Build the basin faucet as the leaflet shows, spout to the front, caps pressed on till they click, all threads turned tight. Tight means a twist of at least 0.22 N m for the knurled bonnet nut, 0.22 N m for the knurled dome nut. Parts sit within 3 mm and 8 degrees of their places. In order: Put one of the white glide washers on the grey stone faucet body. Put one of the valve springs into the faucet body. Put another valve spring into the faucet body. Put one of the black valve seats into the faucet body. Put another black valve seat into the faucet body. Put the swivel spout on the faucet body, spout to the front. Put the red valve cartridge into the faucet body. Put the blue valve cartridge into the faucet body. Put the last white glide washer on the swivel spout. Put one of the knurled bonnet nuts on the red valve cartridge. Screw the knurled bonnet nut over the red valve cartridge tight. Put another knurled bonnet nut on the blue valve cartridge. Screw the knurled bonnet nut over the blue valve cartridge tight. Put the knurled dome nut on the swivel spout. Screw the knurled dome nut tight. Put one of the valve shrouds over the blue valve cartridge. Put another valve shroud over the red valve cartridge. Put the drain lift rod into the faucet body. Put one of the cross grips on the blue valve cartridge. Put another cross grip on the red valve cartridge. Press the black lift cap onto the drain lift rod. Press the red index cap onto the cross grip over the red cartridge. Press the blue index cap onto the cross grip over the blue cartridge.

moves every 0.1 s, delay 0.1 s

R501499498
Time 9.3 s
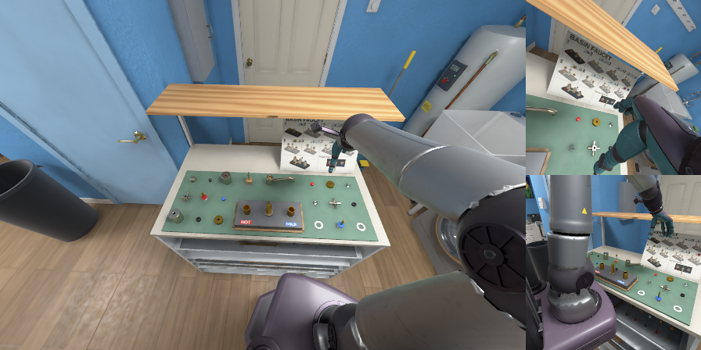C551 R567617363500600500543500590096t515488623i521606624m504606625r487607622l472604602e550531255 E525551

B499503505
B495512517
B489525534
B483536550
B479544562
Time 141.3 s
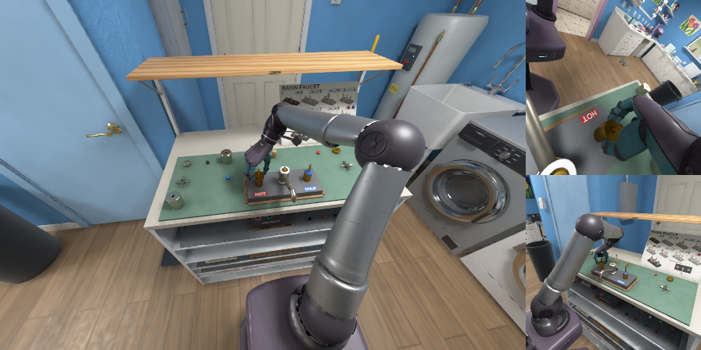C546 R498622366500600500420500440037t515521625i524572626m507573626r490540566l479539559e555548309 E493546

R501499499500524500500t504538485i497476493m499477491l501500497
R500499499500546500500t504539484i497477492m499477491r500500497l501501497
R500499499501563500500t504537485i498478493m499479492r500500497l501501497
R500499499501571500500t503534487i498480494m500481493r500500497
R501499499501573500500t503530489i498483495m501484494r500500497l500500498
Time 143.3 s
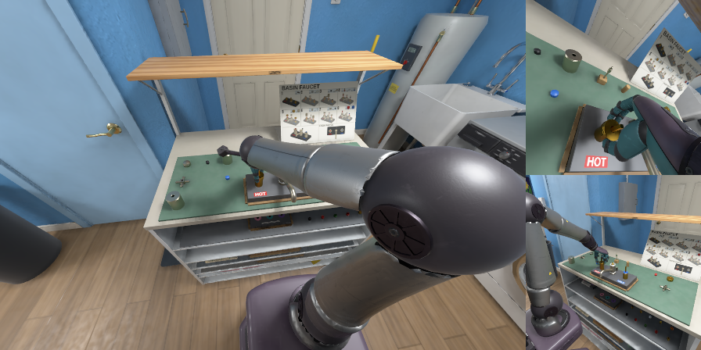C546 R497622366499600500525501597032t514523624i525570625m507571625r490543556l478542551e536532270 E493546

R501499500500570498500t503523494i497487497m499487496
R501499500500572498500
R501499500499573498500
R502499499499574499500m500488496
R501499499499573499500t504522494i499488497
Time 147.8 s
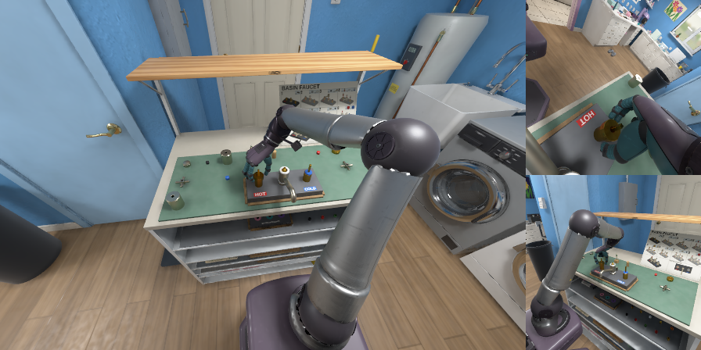C546 R498622365499600501414500448046t515516624i523577626m506578626r490541566l479539560e555546306 E493546

hold
hold
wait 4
R500500499
hold
hold
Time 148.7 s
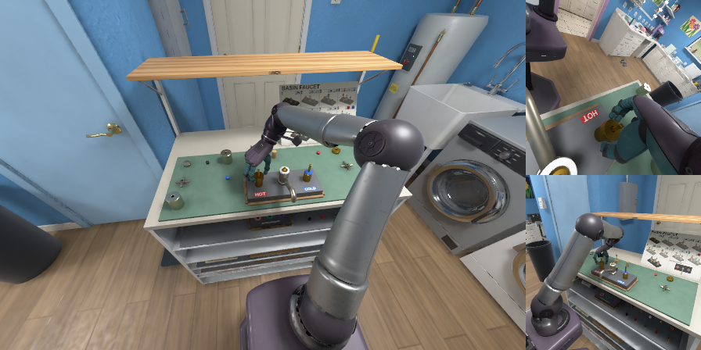C546 R498622365500600500421500439046t515516624i523577626m506578626r490541566l479539560e555548309 E493546

Rt500509500i500495500m500494499
R501499499500501500500t500510500
Rt500505500i500495500m500494500
R501499499500502500500t500498500i500495500m499500500
Rt501509498i500495499m500496499
R501500499501505500500t502527492i499488497m500488496r500500498l500500498
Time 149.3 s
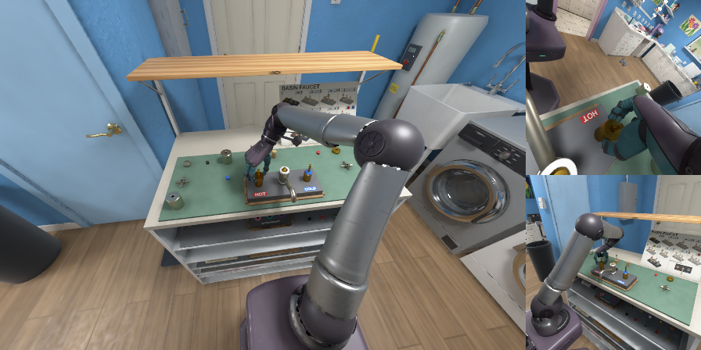C546 R498622365500600500420500440037t515520625i524572626m506573626r490541566l479539560e555548309 E493546

R500499499501524500500t503534488i498485495m500484494r500500497l501500497
R500499498500546500500t503532489i498485496
R499499498500563500500t503531490i498485496m499484495r500500497l501501497
R499499499500570500500t503530490r500500497
R499499499501573500500t503531490l500500498
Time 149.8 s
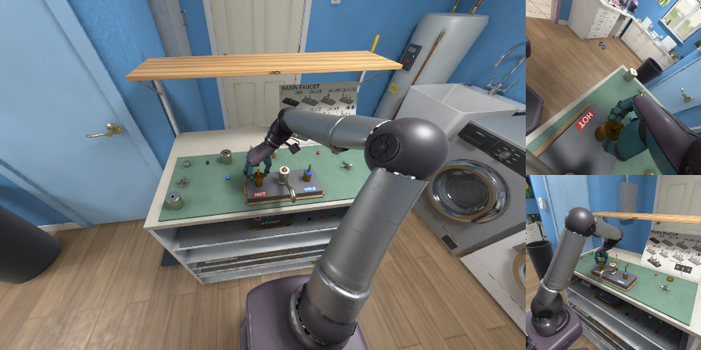C546 R497622365500600500403500476033t515523624i524570625m506572625r490540562l479539556e553541298 E493546

R500499500501572500500t503532489r500500497l500500498
R501499500501564501500t503527492i498489497m500488496l500500498
R501499500501555501500t503528491i498488497m500487495r499501497l500501498
R501499499501548500500t503525493i498489498m500488496l500501498
R501499499501543500500t502521495i499491498m500490497
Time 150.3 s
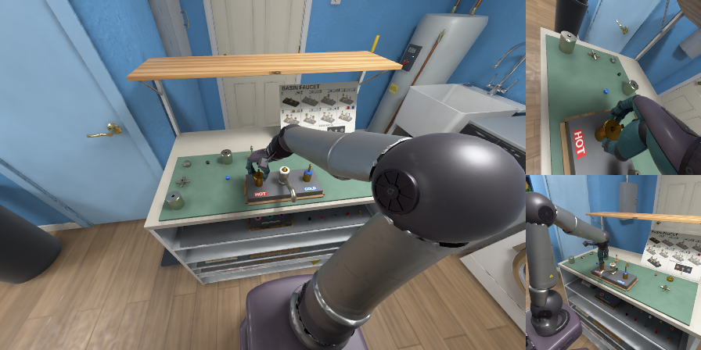C546 R497623366500600499425501566033t515523624i524570625m506572625r490541558l479540553e541532274 E493546

R501499499501539500500t502520495r500501499l500501499
R500499500500536500500i498490498l500501499
R500499500500535500500t502523493i498488497m499488496r500501499
R500499500500535500500t502527491i498486496m499485495r500501499
R501499500501537500500t502526492i498486497m499486495
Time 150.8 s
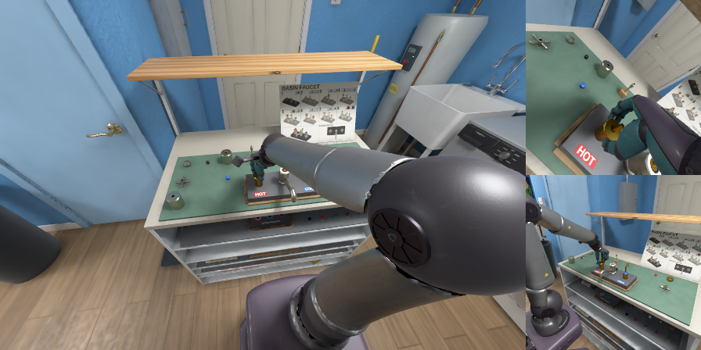C546 R497623365500600499471501596033t515523624i524571625m506572625r490542556l478542551e536532266 E493546

R501499500501538500500t503530490i498484496m500484494
R501499500501540500500t503532489i498483496m500483494
R501499500501547500500t503531489
R502499500500556500500i497484495
R502499501500565500500t503529490i497485496m499484494
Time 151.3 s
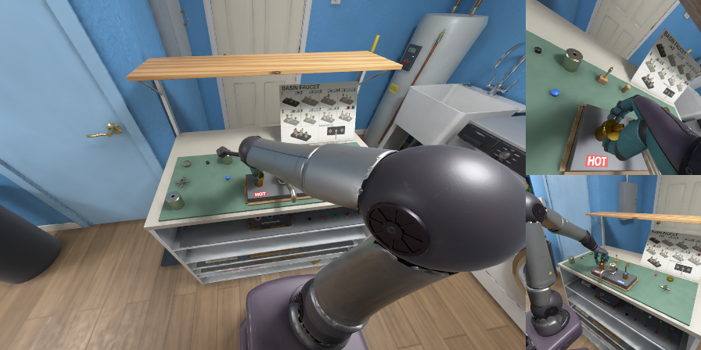C546 R497623366500600499525501597032t515524624i525571625m507572625r490543556l478542551e536532271 E493546

R502499501500570500500t503528491i497486496m499485495
R502499500500573499500t503527491
R502499499500574499500t503526492i498487497m500486496
R502499499500574499500m500487496
R502499499499573499500t502526492i499488497
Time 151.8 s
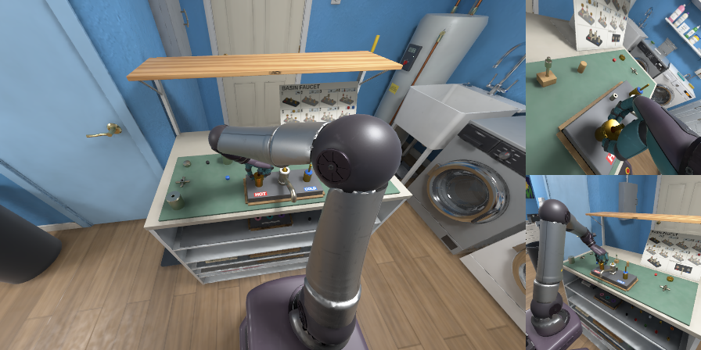C546 R497623366499600500594501534033t516523624i523571625m506572625r490543556l478542551e529538294 E493546

R502499499499559500500t502525493
R502499499499536500500
Rt502524493m500488496
R501499498t501517496i498492498m500491497
hold
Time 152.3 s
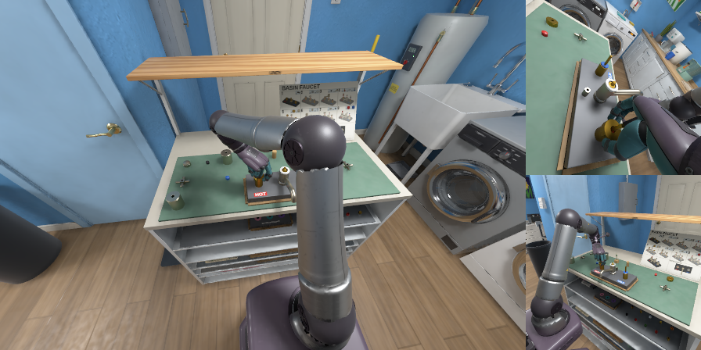C546 R498623366500600500593500463033t515523624i524570625m506572625r490543556l478542551e522545307 E493546

Rt501520495i498491498m500490497
Rt501516496i499493498m500492497
Rt500505499i500498499m500498499
R501499499500499500500t500499500i500501500m500501500
Rt500497500i500503500m500503500
R501499499500498500500t500494500i500505500m500505500
Rt499494500i500506500m500506500r500498503l500499501
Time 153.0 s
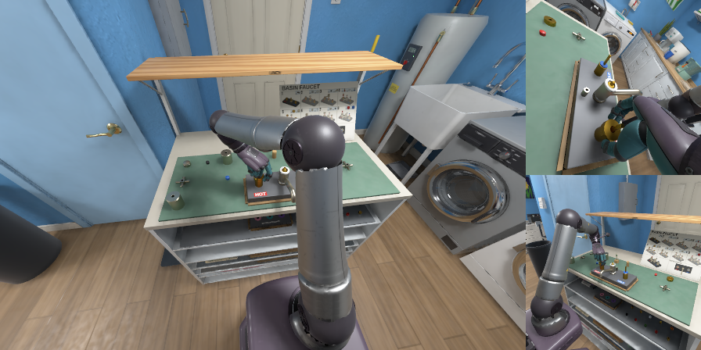C546 R497622366500600500593500463039t516520624i524573625m507574625r490543556l478542551e522545307 E493546

R501500499500493500500t499496500i500503500m500502500r500498506l501498505
R501500499500474501500t500499500r500499505l500498504e508492488
R501500499500452501500r500500503l501498504
R501499499500436500500t500501500r500500502l501499503
R500498498501429500500r500500502
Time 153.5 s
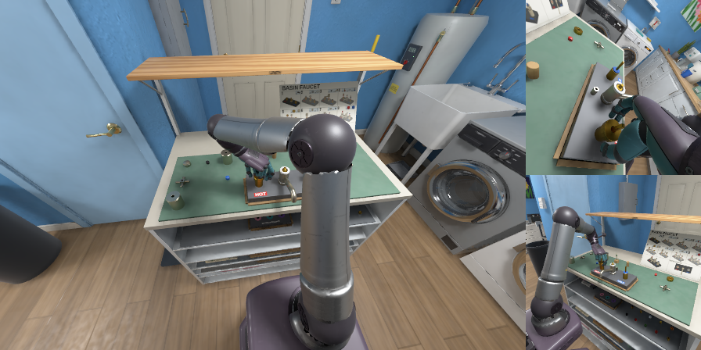C546 R498623366499600500600501495047t515516624i524578625m507578625r490541562l479539556e524542303 E493546

R500498498501427500500r500500502l500500502
R500498498501427500500r500500502
R501499498501428499500r500500502l500500501
R501499497501430499500r500500502l500500501
R501499497501439500500
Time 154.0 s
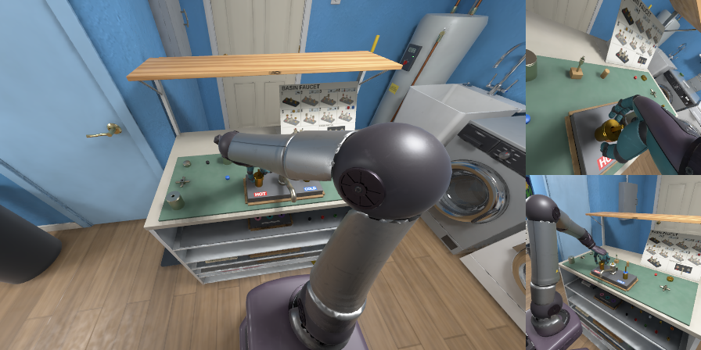C546 R497623366500600499556501583046t515516624i524578625m507577625r490541565l479539559e533534281 E493546

R501498498501449501500
R501498499501457501500
R501498500501461501500
R502498500501464501500
R502499501501465501500
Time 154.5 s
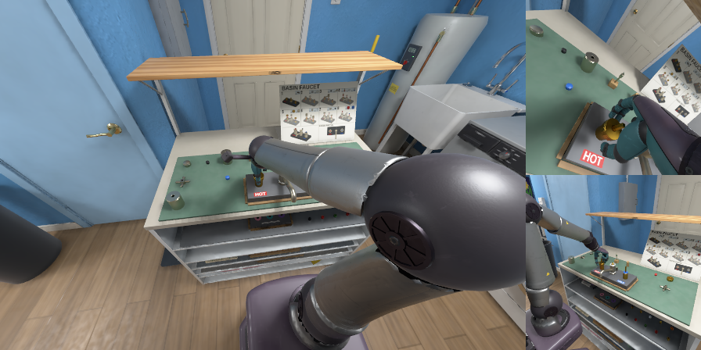C546 R497623365501600498490502599046t515516624i524578625m507577625r490541566l478539559e536532267 E493546

R502499501501466501500
R502499501501465501500
R501499500501462501500
R501499500501457501500e515502523
R500499500501452501500
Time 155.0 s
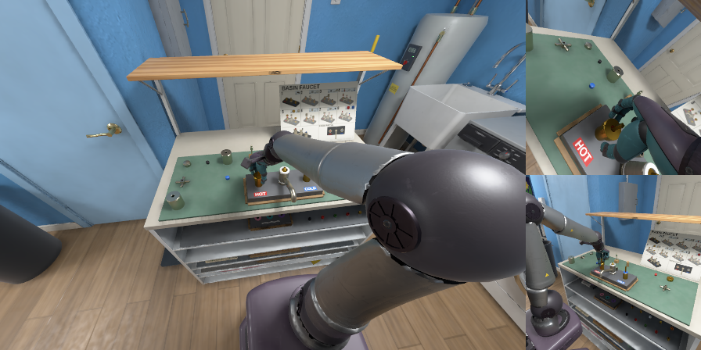C546 R497623365501600499443501582046t515516624i524578625m507577625r490541566l478539559e537532268 E493546

R501498500501444501500
R501498500501436501500
R501499500500430501500
R502499500500428501500
R502500500500427500500
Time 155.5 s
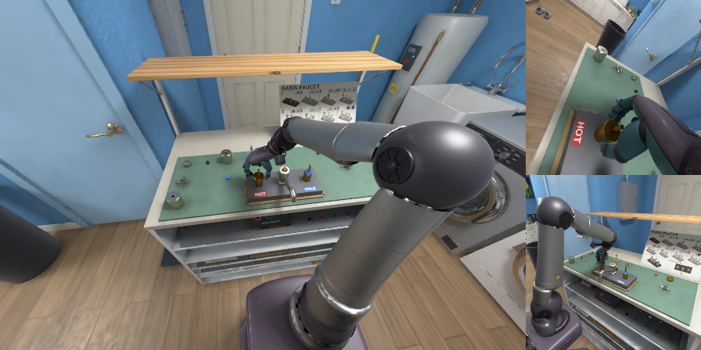C546 R497622365500600500401500512046t515516624i524578625m507577625r490541566l478539559e548535285 E493546

R503500499500429500500
R503501499499447500500
R502501499499470499500
hold
hold
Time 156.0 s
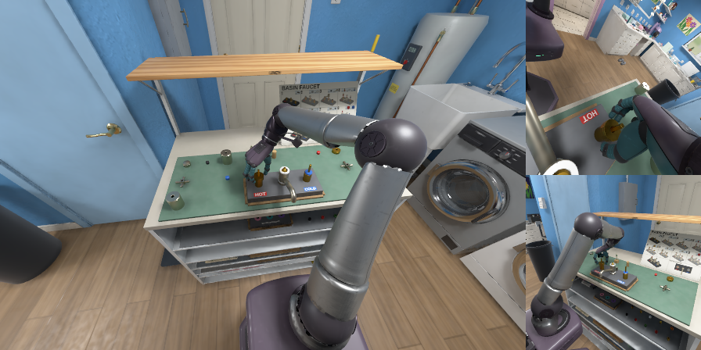C546 R498623365499600500420499440046t515516624i524578625m507577625r490541566l478539559e554547308 E493546

hold
hold
Rt500505500i500490500m500495500
R501499499500501500500
Rt500505500i500495500m500495500
Rt500504500i499500500m500495500
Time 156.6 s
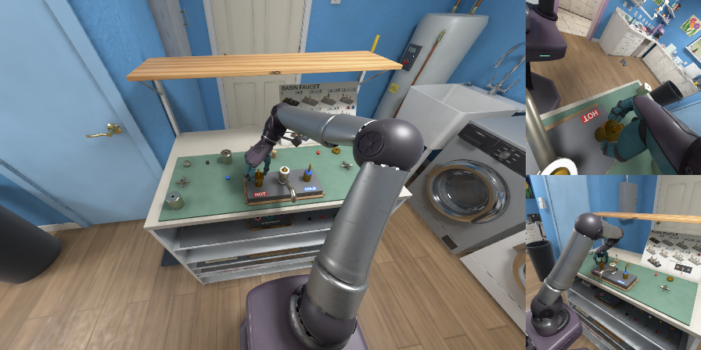C546 R498623365500600500421500439038t515520625i524571626m507574625r490541566l478539559e554547309 E493546

R501499500500502500500t500507499i499495499m500496499
R501500500500506500500t502524493i498486496m499488495r500500498l500501498
R500500499500525500500t503531490i498482495m499485494r500500497l501501497
R500499499501546500500t503529491
R500499499501563500500r500500497l501501498
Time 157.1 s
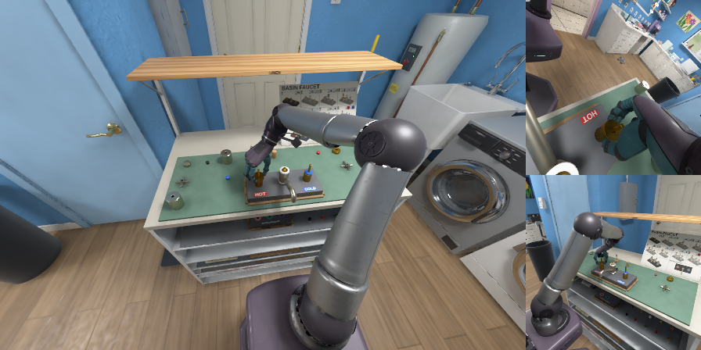C546 R498623365500600500416500446033t515523624i524570625m506572625r490541564l479539557e554546307 E493546

R500499499501570500500t502527491i498484496m500486496r500500497l500500498
R500499499500572501500t503530490i498483495m500486495l500500498
R501499500500571501500t503531489m500485495r500500497l500500498
R501499500501564501500t504532489i497483495l500501498
R501499500501555500500t504530490r500501497l500501498
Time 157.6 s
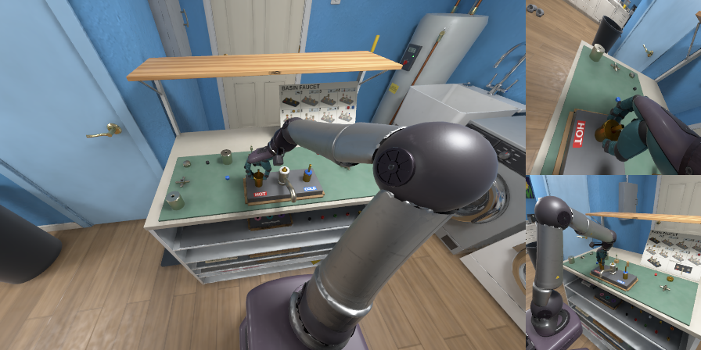C546 R497623365500600499407501537032t514523624i525569625m506571625r490541560l479540554e546534282 E493546

R501499499501549500500t504526492i497486496m499487496l500501498
R501499499501543500500t504525493r499501498
R501499499501538500500t504524493m499488496l500501499
R501499499500535500500t503523493m500488496r500501499
R501499499500533500500
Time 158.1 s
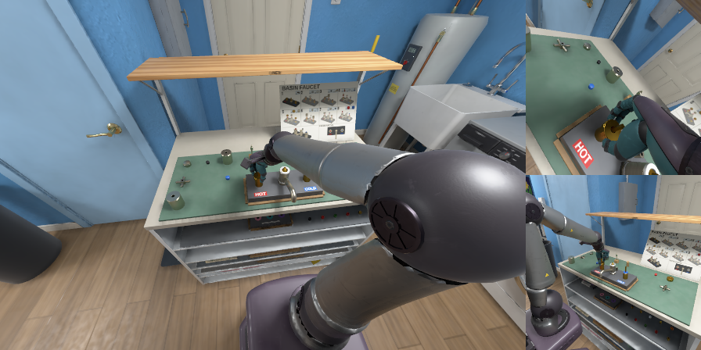C546 R497623365500600500453500589033t515523624i524570625m506572625r490542557l478541551e537532267 E493546

R501500499500534499500
R501500499500536499500t503525493i498485496m500487496r499501499
R501499499500538499500
R501499499500539499500t504526492i498484496m500486495
R502499500500546499500
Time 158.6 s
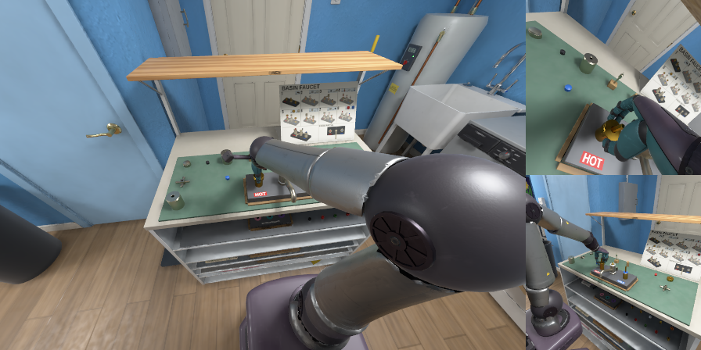C546 R497623365499600500501500600033t514523624i524570625m506572625r490543556l478542551e536532267 E493546

R502499500500555499500
R501499500500564499500t503524493
R501499500500570499500
R501499500500572499500i497485496m499487496
R501499499499573499500
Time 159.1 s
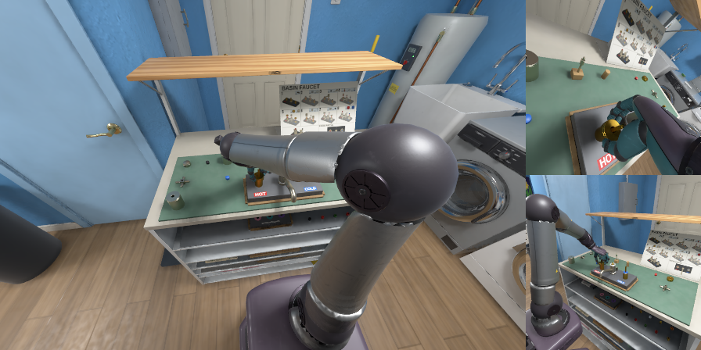C546 R497623366498600500571501571033t515523624i525569625m507571625r489543556l478542551e533534283 E493546

R501499499498574499500
R502500498498574499500
R501499498498561499500
R501499498498538499500
hold
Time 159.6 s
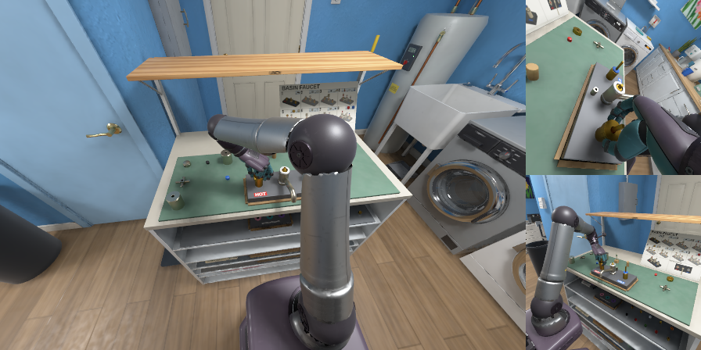C546 R498623366499600501597501477033t515522624i524569625m506571625r489543556l478542551e523543304 E493546

R500499498499506500500t503517496i499490497m500492497
Ri499489498
Rt502520495i498488497m500490497
Rt501524493i498486496m500488496
Rt501520495i498488497m500490497
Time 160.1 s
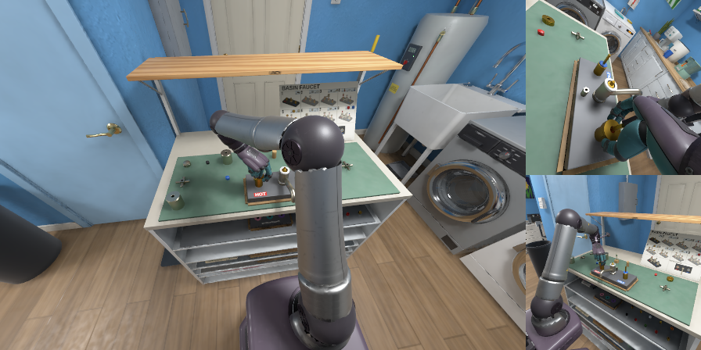C546 R498623366500600500592500462033t516522624i524570626m506571625r489543556l478542551e522545307 E493546

R501499499500499500500t500507499i500496499m500497499
Rt500499500i500501500m500501500
R500499499500498500500t500497500i500504500m500503500
Rt500495500i500505500m500505500
R501499499500498500500t499494500i499508500m500507500r500498504l501498503
R501500499500494500500t499497500i499505500m500503500r500499503l500499503
R501500499500476501500i499502500r500498507l501498505
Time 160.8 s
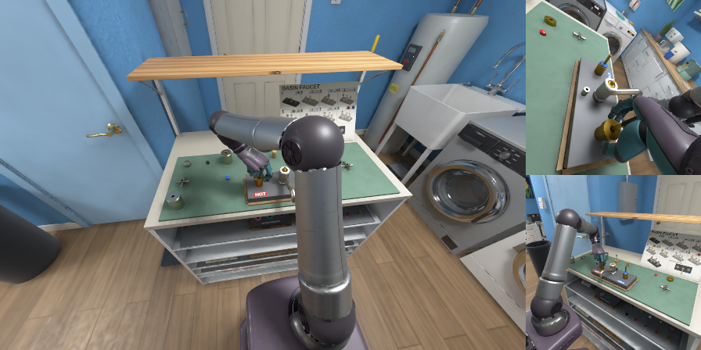C546 R497623366500600500593500463044t516517624i524576626m506577625r489542557l478541552e522545307 E493546

R501500499500454501500i500499500r500500504l500499503e514484474
R501499499500437500500m500499500r500500504
R501498499501430500500r500500502l500500502
R500498499501427500500r500500502
R500498498501427500500r500500502
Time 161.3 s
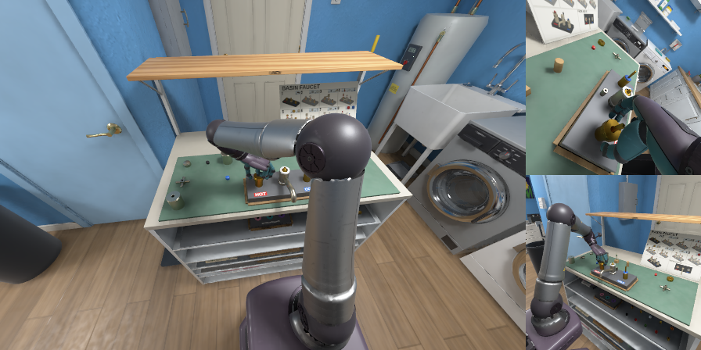C546 R497623366499600500597501523046t515516624i524578626m506578625r490541564l478539557e527539296 E493546

R501499497501427499500l501500502
R501499497501430499500r500499501
R501499498501438500500
R502498498501449501500
R502498499501457501500
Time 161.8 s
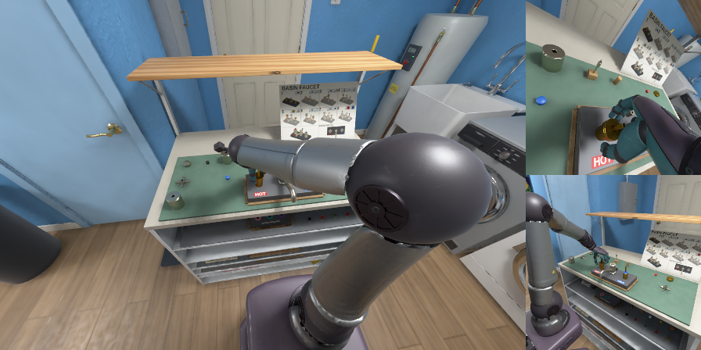C546 R497623366500600498533501594046t515516624i524577626m506577625r490540566l479539559e535532273 E493546

R502498500501461501500
R502499500501463501500
R502499501501465501500
R502499501502466500500
R502498501501466500500
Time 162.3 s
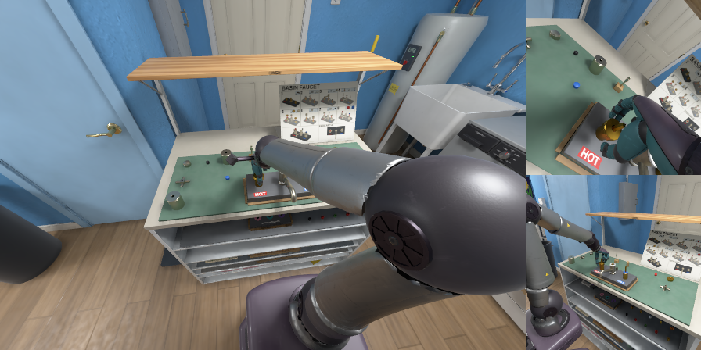C546 R497623365500600498476501597046t515516624i524577626m506577625r490540566l479539559e536532266 E493546

R501499500501462500500
R501499500501458501500e513502521
R501499500501454501500
R501498500501447501500
R501498499500438501500
